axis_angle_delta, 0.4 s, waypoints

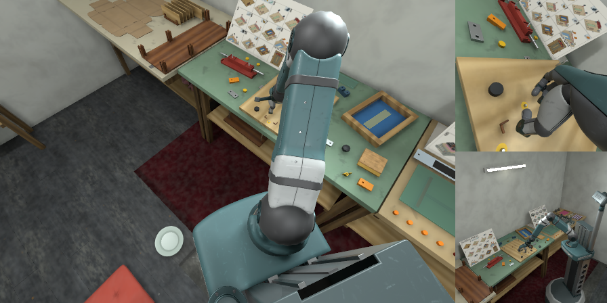R 559 -272 21, 0 0 -100, 86 -51 0, 18, tips 17 23 106, 17 70 108, 6 43 74. Base. Camera 3 148 766, 47 -18 -87, -35 -94 0

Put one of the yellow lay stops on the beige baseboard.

position: 16.0 3.8 -0.3; rotation: -0.02 -0.01 1.00 9.1; gripper: 1.9; thumb: 0.0 0.0 0.0; index: 0.0 -0.1 0.0; middle: 0.0 0.0 0.0
base: 0.0 0.0 0.0
